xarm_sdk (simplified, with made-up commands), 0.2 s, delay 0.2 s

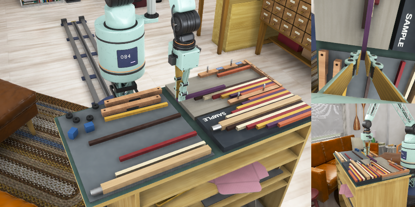R 705 68 88, 1 -2 -100, 100 8 1, 14. Camera 1735 -456 927, -74 29 -61, 37 93 0
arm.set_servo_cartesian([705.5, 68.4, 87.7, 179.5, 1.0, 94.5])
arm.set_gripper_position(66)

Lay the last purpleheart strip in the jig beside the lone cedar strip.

arm.set_servo_cartesian([658.6, 159.0, 87.5, 180.0, 0.1, 94.6])
arm.set_gripper_position(38)
